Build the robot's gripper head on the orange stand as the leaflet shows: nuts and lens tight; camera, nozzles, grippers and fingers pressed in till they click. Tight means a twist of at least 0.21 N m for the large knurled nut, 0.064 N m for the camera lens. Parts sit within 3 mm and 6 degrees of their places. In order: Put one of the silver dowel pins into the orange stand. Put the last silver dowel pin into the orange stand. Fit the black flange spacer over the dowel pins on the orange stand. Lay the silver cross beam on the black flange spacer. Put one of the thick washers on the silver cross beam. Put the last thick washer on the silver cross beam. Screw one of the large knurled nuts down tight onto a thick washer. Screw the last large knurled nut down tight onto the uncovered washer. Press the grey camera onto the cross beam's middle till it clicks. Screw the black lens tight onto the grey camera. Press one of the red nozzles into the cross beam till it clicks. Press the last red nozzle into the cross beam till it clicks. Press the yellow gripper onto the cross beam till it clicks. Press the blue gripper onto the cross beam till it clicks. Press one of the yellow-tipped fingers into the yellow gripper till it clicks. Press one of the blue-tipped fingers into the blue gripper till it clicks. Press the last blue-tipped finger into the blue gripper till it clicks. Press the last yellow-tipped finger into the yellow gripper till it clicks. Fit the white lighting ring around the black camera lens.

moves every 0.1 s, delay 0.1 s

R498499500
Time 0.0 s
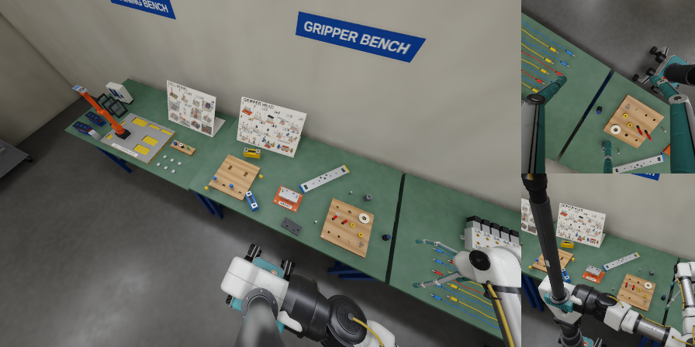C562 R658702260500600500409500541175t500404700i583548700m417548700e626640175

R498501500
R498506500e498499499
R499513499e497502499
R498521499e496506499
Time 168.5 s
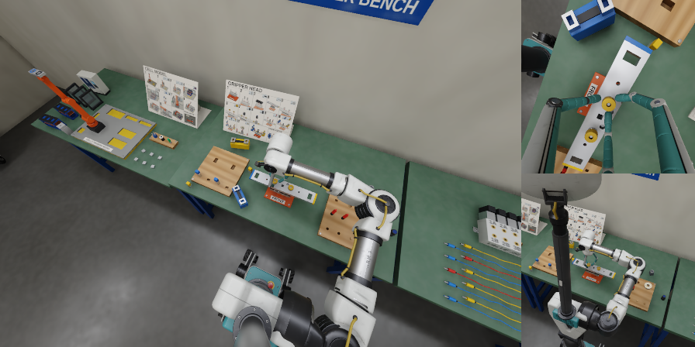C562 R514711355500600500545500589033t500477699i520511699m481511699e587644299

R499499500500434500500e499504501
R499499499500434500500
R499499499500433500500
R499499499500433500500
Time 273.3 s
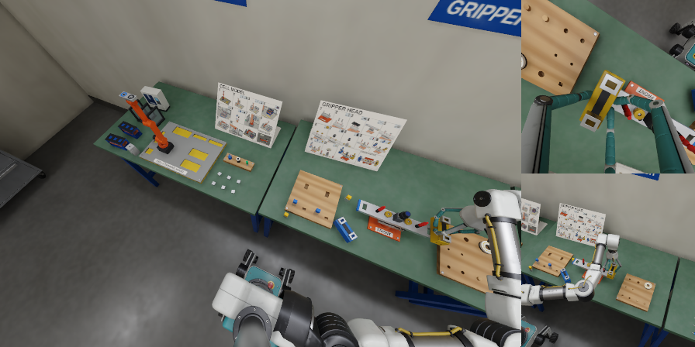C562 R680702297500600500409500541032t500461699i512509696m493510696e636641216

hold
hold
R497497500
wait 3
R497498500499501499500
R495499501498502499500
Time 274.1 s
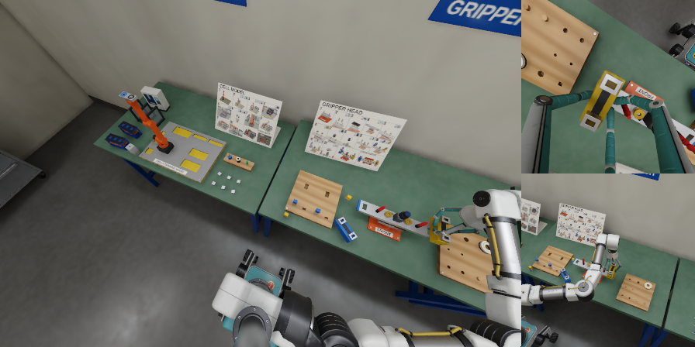C562 R680702297500600500409500541032t500461699i512509696m493510696e636641216

R494500502498503498500
R494501503498503498500
R495501501
R497501500
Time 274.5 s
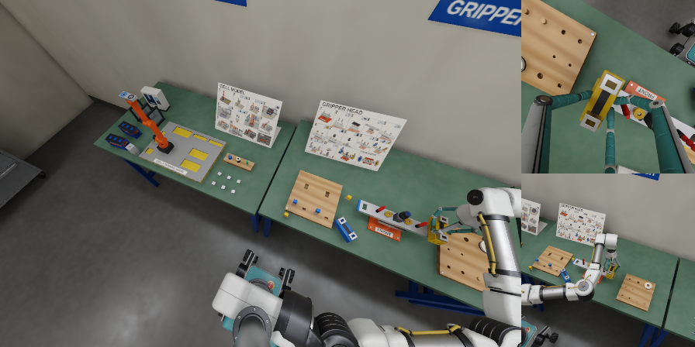C562 R678703298502600498410503544032t500461699i512509696m493510696e636641217

R498501500
R498502499
R498502499
R498502499
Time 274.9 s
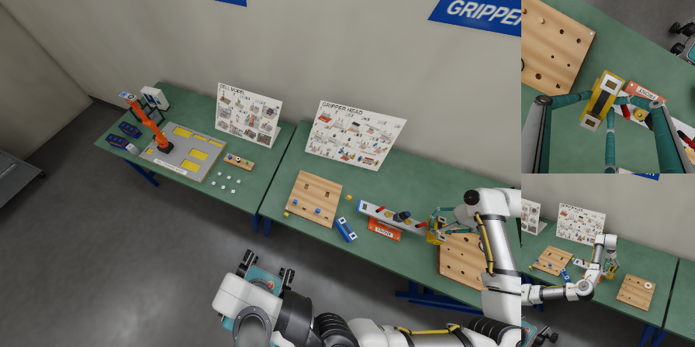C562 R678705298502600497410503544032t500461699i512509696m493510696e636642217

hold
hold
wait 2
R498500500t500544486i492474492m505470492
R499503499t500546485i491473491m506469491
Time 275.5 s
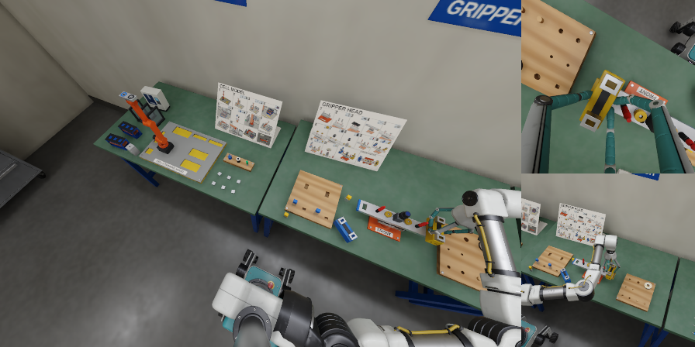C562 R678706298502600497410503544032t500461699i512509696m493510696e636642217

R499507499t500546484
R499508499i491472491m506468490
R498509499
R499512499
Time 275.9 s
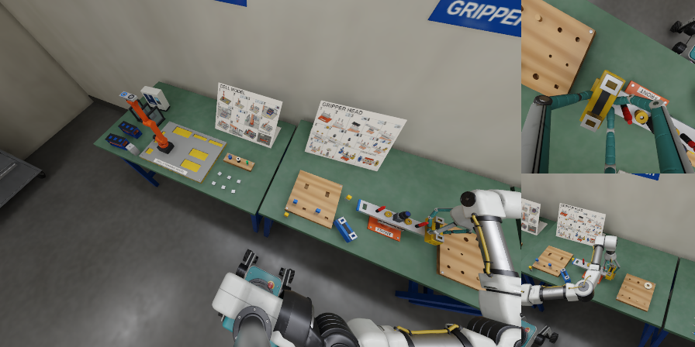C562 R679707299503600498410503544031t500461698i512509696m494510696e637643217

hold
R499510499499500501500t500543488i470481483m529477481
R499504499
R499499499
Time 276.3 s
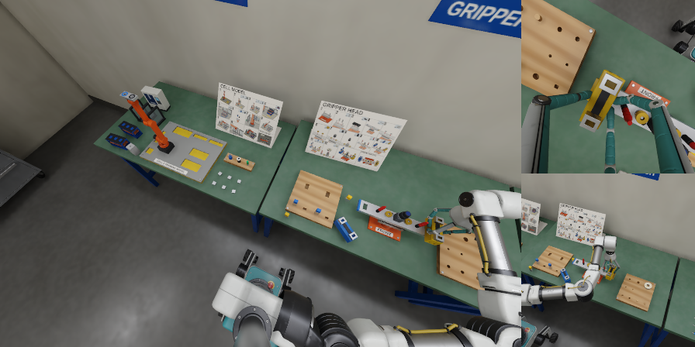C562 R680708299503600498410504544030t500461698i511509695m495510695e638643218

R497494499i477477486m522474484
R497492499
Ri478475486m522472484
hold
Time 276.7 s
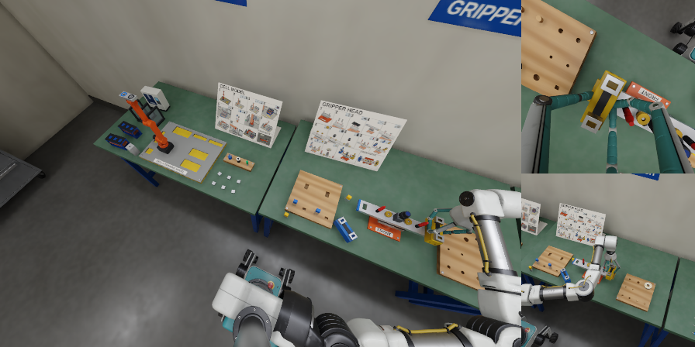C562 R679708298503600497410504544029t500463697i507511694m498512694e636643217

hold
R497496499500500499500i479474485
hold
Rm521471483
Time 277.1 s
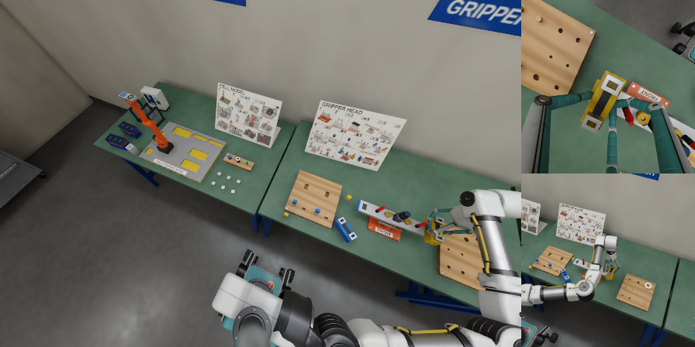C562 R678708298503600497410504544029t500463697i507511695m498512695e635643217

hold
R497497499t500526494i486486492m515485491
Rt500504499i498497499m502497499
Rt500499500i501500500m499500500
Rt500499500i501501500m499500500
Rt500499500i502501500m499501500
Rt500499500i502501500m498501500
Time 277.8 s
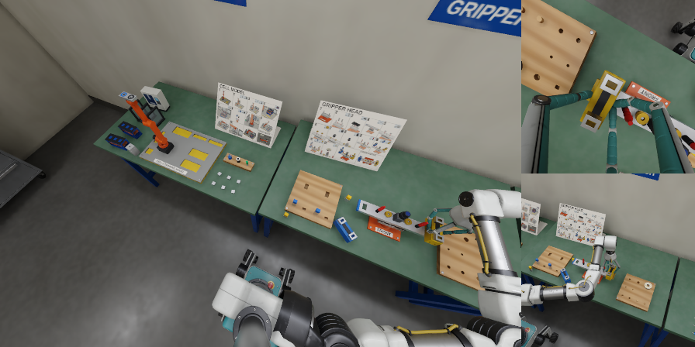C562 R678707298503600497410504544033t500460698i508512695m497513695e636643217

Rt500493501i512504502m487504502
Rt500489501i521507503m477506503
Rt500492501i520506503m475507503
Rt500499501i513504502m483504502
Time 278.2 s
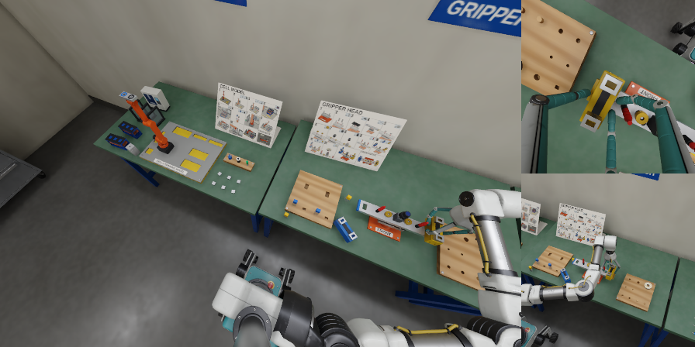C562 R679707298503600497410504544052t500452698i521516697m484516697e636643217

Rt500503501m491502501
Rt500504501i503501501
Rt500504500i502500500
Rt500504500
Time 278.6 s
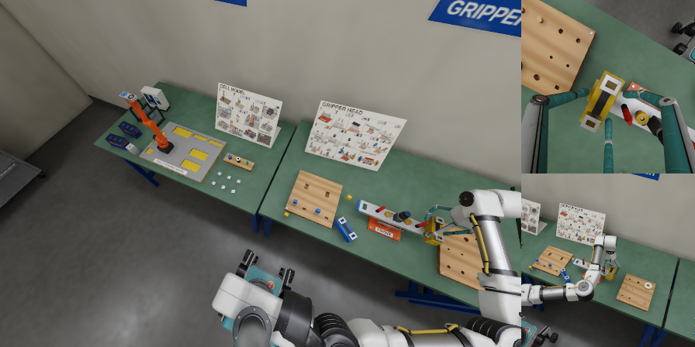C562 R679707298503600497410504544072t500452700i534520699m466520699e636643217

Rt500504500
Rt500504500m499500500
R499494500500500501500t500503500
R498482500
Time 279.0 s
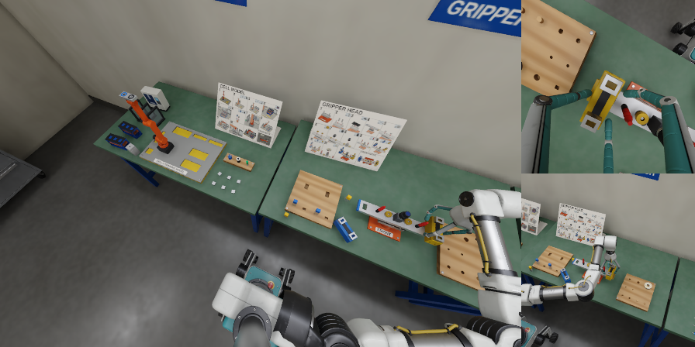C562 R679707298503600496410504544069t500458700i535520699m466521699e636643217

R494469501501503501500
R484460501501510500500
R470460501501520500500
R452467502500533500500
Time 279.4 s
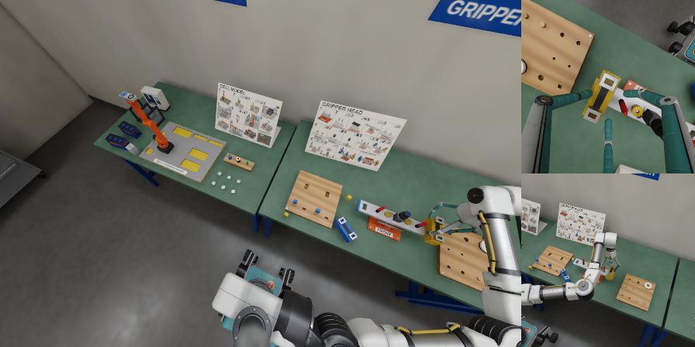C562 R677699298502600497412503548068t500459700i535520699m465520699e636641217

R437475503500542501500e499494491
R429482503500548501500e499495491
R425487503501549501500e499494491
R424494503501549501500
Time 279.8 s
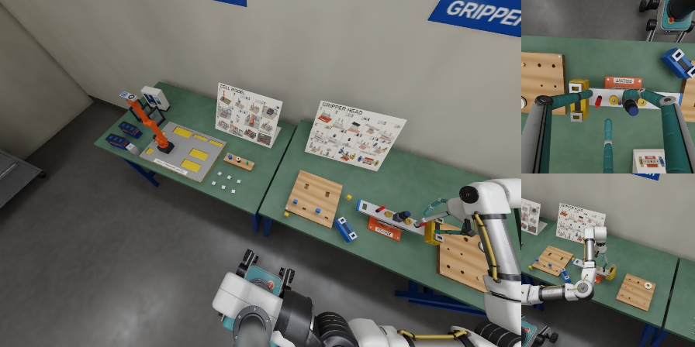C562 R658690300501600497443503582068t500459700i535520699m465520699e636639214

R424499504501549501500
R424505504501550501500
R426511504501549501500
R430518503501548501500e500499506
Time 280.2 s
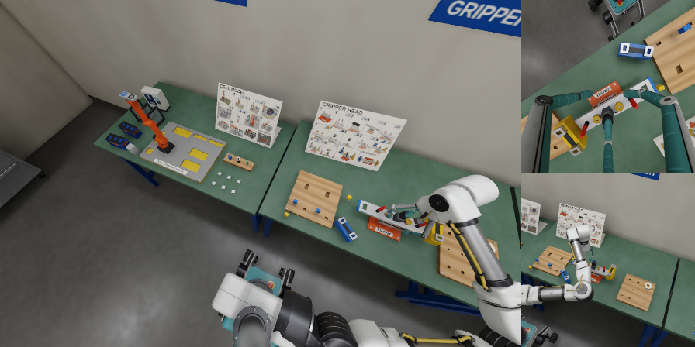C562 R631689301501600499500501600068t500459700i535520699m465520699e636637213

R436524503501545501500e500500507
R446530502501542501500e500501508
R457535502500538501500
R468537501500534501500
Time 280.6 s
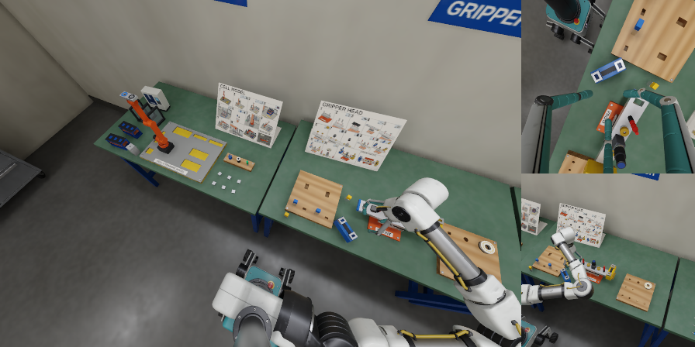C562 R609697302501600500554500584068t500459700i535520699m465520699e636637216

R476536500501529501500
R485533500501525500500
R491528500501520500500
R495523500500515500500
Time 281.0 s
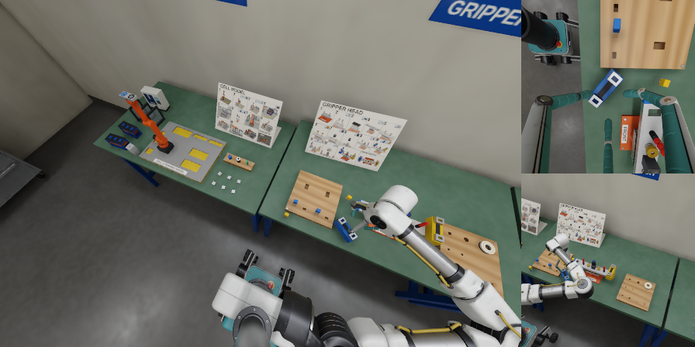C562 R600708302500600500579500561068t500459700i535520699m465520699e636639219

R497517500500510500500
R498509499
hold
hold
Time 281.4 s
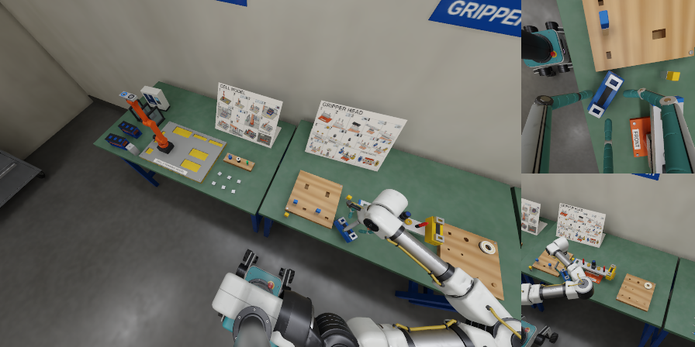C562 R598717303500600499589500545068t500459700i535520699m465520699e637642220

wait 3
R499499500
hold
hold
R499499499
hold
hold
R499506500
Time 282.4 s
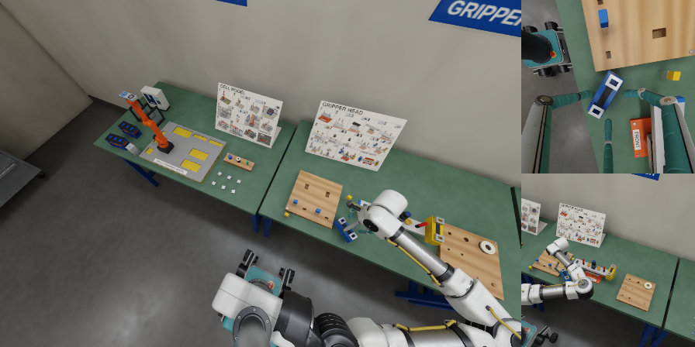C562 R599717303500600500589500545068t500459700i535520699m465520699e637642220

R498513500
R498517500
R499516500e501504497
R499515499e500504499
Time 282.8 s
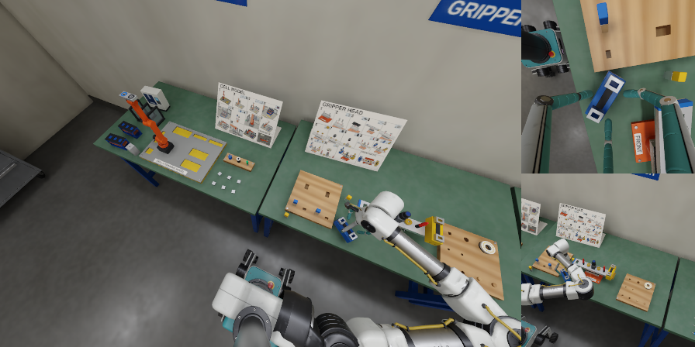C562 R598722303500600499589500545068t500459700i535520699m465520699e637643220

R499513500e500502499
R498511499e501505497
R498508500t500503500i498499501m502498501e501505497
R498505499t500505500i496498501m504497501e501504496
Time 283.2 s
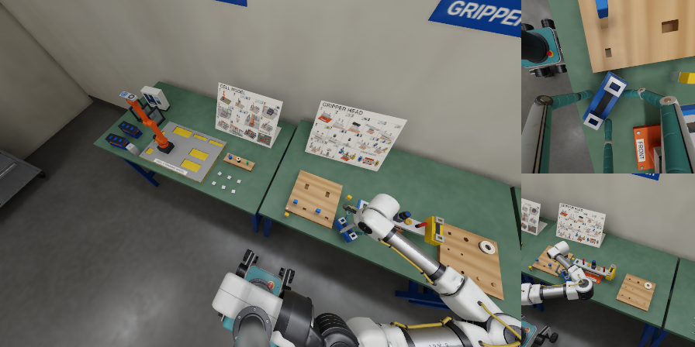C562 R599727303500600499589500545068t500459700i535520699m465520699e637644220

R499501500t500505500i496498500
Rt500505500i495497500m505497500
Rt500505500i495497500m505497500
Rt500501500i495497500m501499500
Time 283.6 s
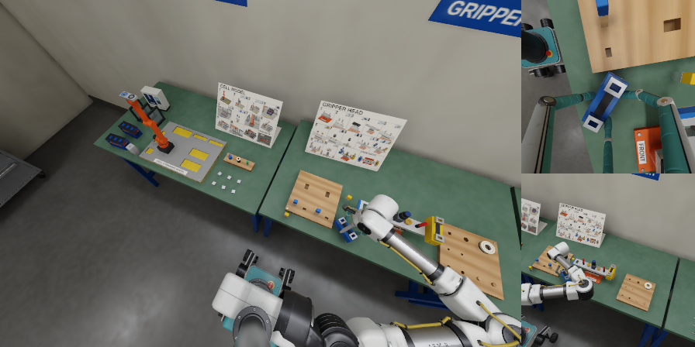C562 R599728303500600500589500545057t500465700i530518700m470518700e637645221

Ri495497499
Ri495496499
Ri495496499
hold
Ri495496500
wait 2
Ri494495499
hold
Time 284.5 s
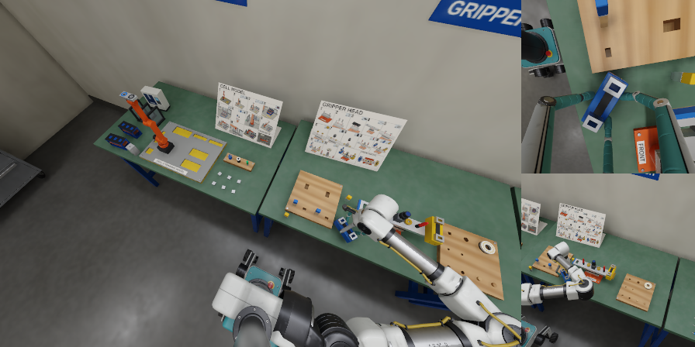C562 R599728303500600500589500545054t500464700i525516701m470517700e637645221

hold
Ri494495499
Ri498497499m502499499
Rt500513497i485489495m516491496
Rt500525493i471481488m529483490
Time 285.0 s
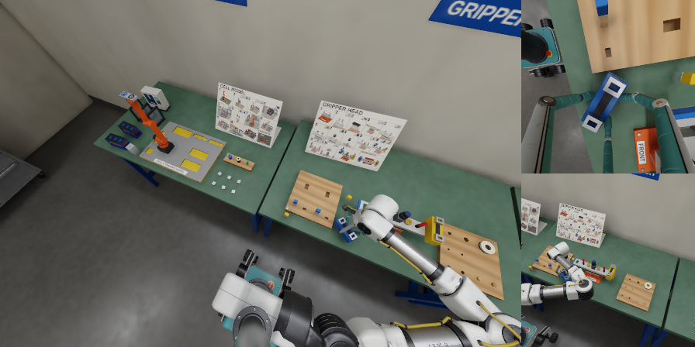C562 R599728303500600500589500545052t500464700i523516700m472517699e637645220

Rt500534490i462475482m535478486
Rt500534489i471475485m524479489
Rt500533490i482472489m514480493
Rt500532490i491472491m511478493
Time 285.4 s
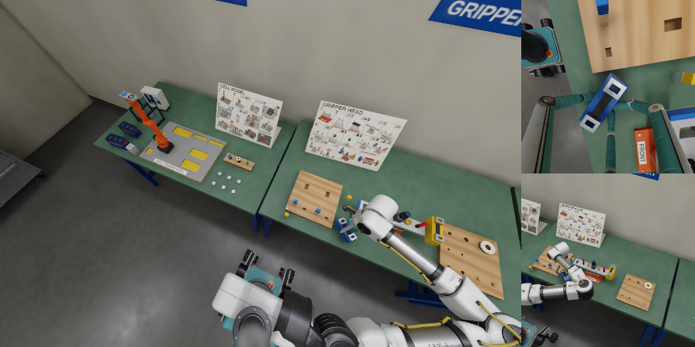C562 R599729303500600500589500545032t500466699i504515695m489514695e637645220

Ri492471491m510478493
Ri493471492m509478493
Ri494471492m507478494
hold
Rt500535490i496471493m505478495
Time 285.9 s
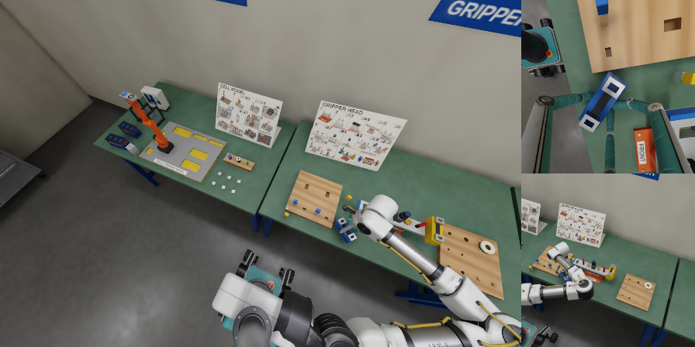C562 R599729303500600500589500545031t500463699i505512695m489511696e637645220

R498497500i497470493m503478495
Ri498470493m502478495
Ri499470493m502478495
Ri500471493m501478495
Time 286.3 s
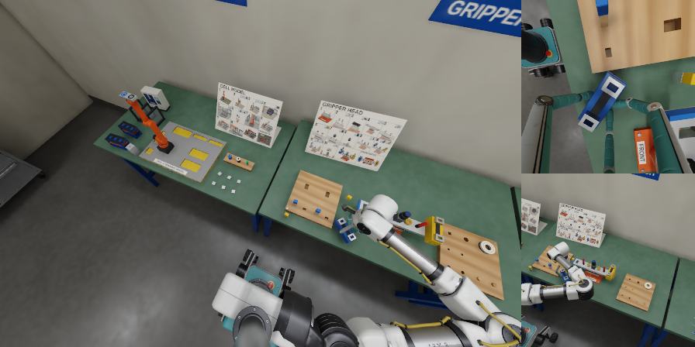C562 R598728303500600500589500545031t500462699i506511696m488510696e637645221

hold
Ri500472494m501477495
R499493499500501500500
R499486499500502500500
R499476500500506500500
R500469501500511500500
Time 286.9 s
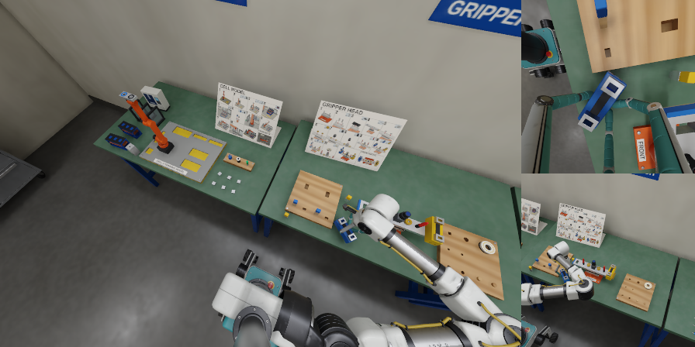C562 R598726303500600500590500544031t500462699i506510696m488509696e637645220

R503461504500518500500
R507456508500523500500
R512454513500526500500
R517456517500527500500e497483508
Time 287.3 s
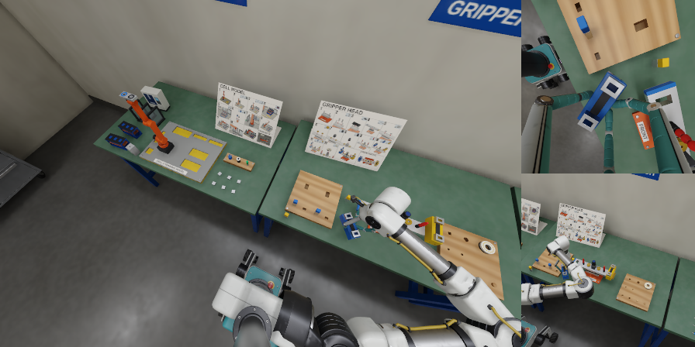C562 R600713305500600500597500522031t500461699i506510696m488509696e636641220

R521462521500527500500e497485510
R524469524500525500500e496485514
R525478524499523500500t500538489i501472494
R525483524500521500500
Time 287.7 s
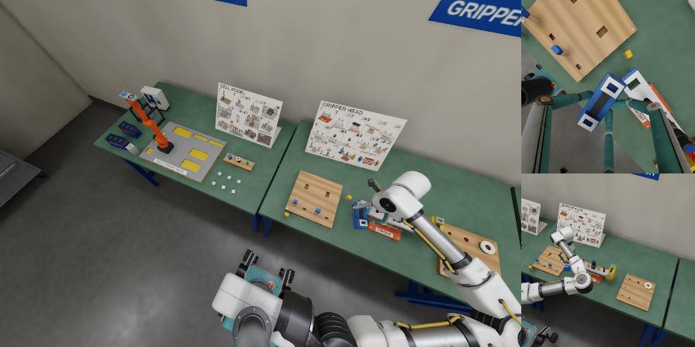C562 R608700312500600500600500490031t500461699i506510696m488509696e635635224

R523488523500519499500
R520492520500517499500
R517498517500514499500
R513502514500510500500
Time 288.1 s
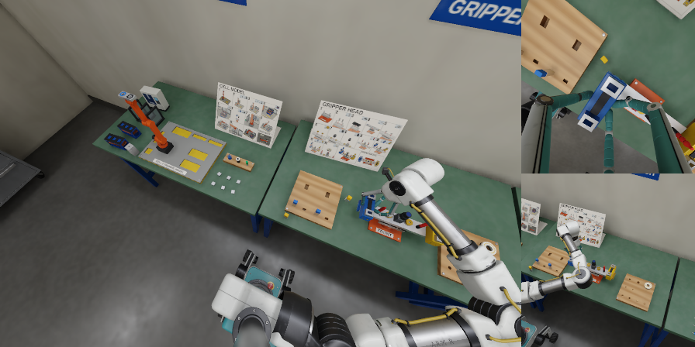C562 R616697319500600499595500469031t500461699i506510696m488509696e634632230

R508505508501506500500
R504507504i502473495
R500507501
hold
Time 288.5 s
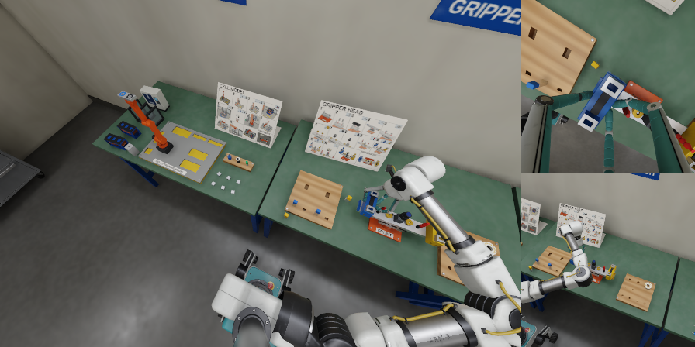C562 R620700323500600499592500460031t500462699i506510696m488509696e633632232

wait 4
R499498499
hold
hold
hold
R500498499500499501500
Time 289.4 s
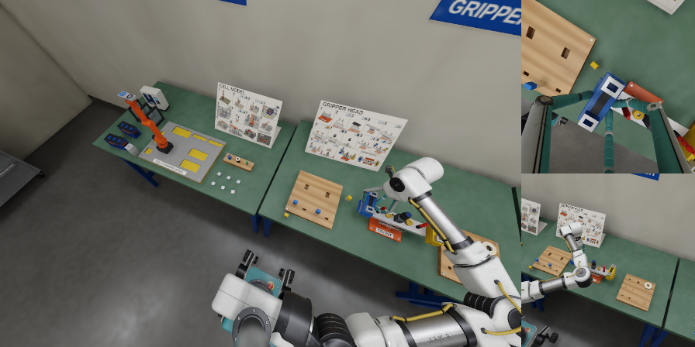C562 R620701323500600499592500460031t500462699i506510696m488509696e633633232

R501499498501498502500
R503500498501496502500
R503501498501496502500
R501501499
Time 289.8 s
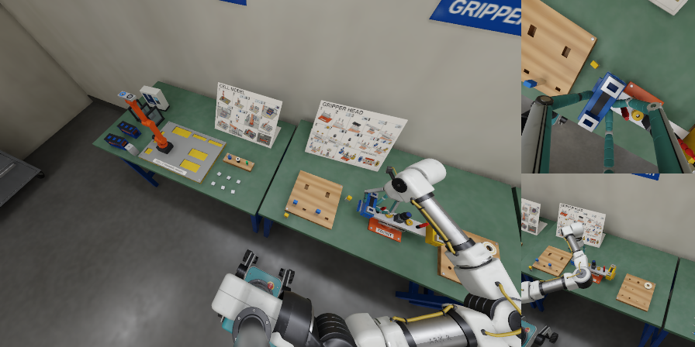C562 R621701322498600500593502463031t500462699i506510696m488509696e634634231

R499502500
R499502500
R498502499
R499502499
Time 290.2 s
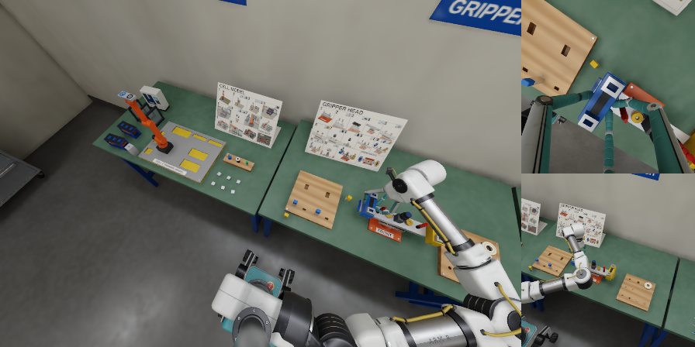C562 R621703322497600500593503464031t500462699i506510696m488509696e634635231

R498502499
R499501500
hold
hold
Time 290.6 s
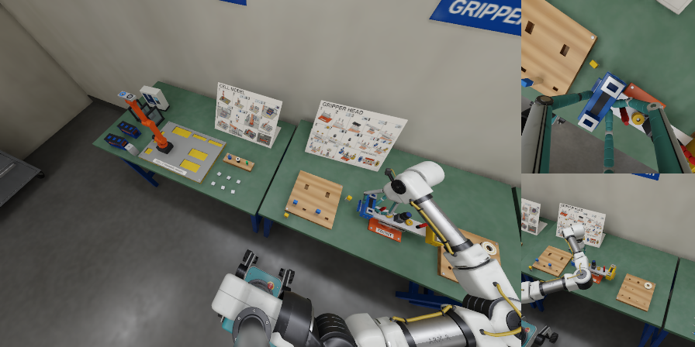C562 R621705322497600500593503464031t500461699i506510696m488509696e634635231

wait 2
R498497499
R498499499t500544485i495468491m508474492
R498502499t500546484i494467490m509472491
R498505499501500500500
R498507499t500546484
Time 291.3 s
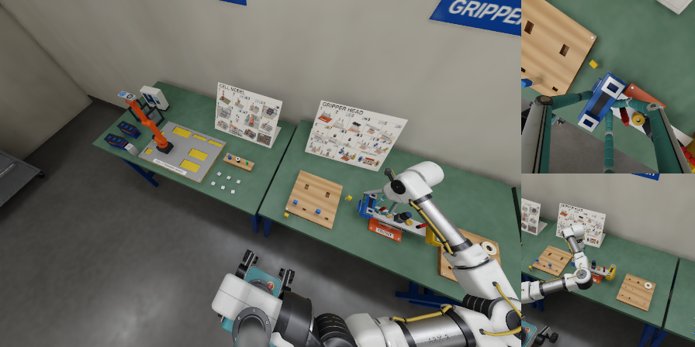C562 R621705322497600500593503464031t500462698i506511696m488509696e634636231

R498509498
R498512499e501504498
R498513499e500502501
Rt500543488i471476481m530480483
